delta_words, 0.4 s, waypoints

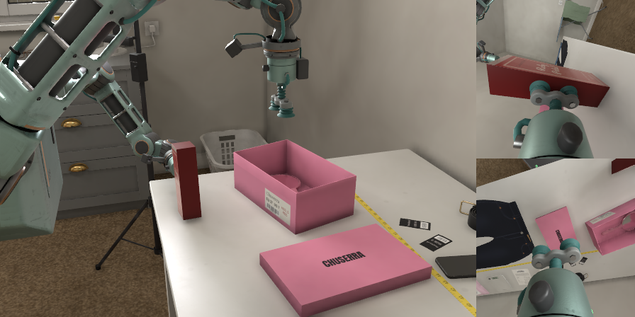R 76 292 898, 1 100 -2, -27 2 96, 40. L -157 578 1222, 32 -1 -95, 1 100 -1, 0. Camera 672, -1 39 92, 100 2 0

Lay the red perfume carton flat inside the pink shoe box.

R down 6 near 8 tipaway 0 L right 30 up 40 near 10 tipaway 10 tipleft 5
